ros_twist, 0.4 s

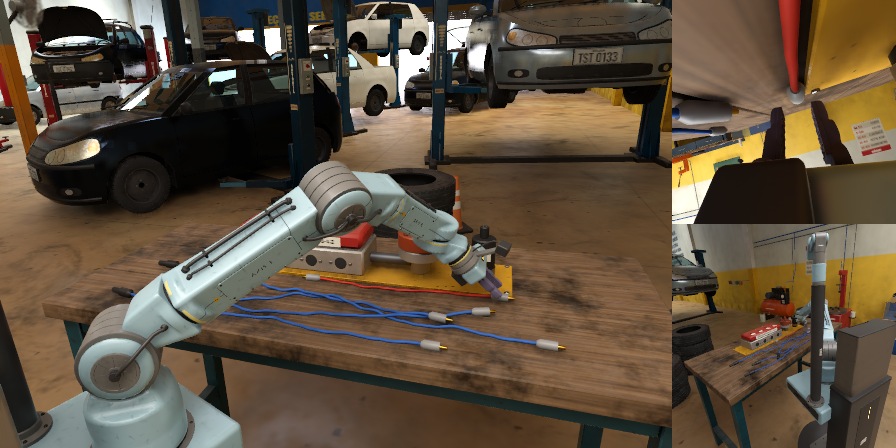R 714 -343 33, 35 -60 -72, 92 36 15, 28. Base. Camera -201 -666 529, 72 61 -33, 63 -78 -5

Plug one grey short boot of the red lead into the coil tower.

twist: {linear: {x: -0.002, y: -0.005, z: -0.031}, angular: {x: -0.06, y: 0.15, z: -0.01}}
gripper: {position: 0.024}
cmd_vel: {linear: {x: 0.000, y: 0.000}, angular: {z: 0.000}}
